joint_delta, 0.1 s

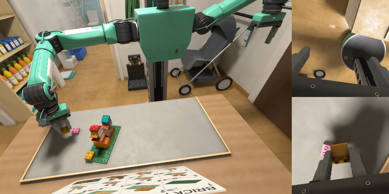R joints 104 82 -116 94 -89 77 -10, 508 -593 76, 1 0 -100, 37 -93 0, 30. L joints -7 116 25 126 -59 88 -138, 398 369 320, 0 0 -100, 0 -100 0, 110. Torso joints 613. Base. Camera 954 -251 567, -76 9 -65, 17 98 -7

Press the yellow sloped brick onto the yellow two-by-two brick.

R487471514490509500328488
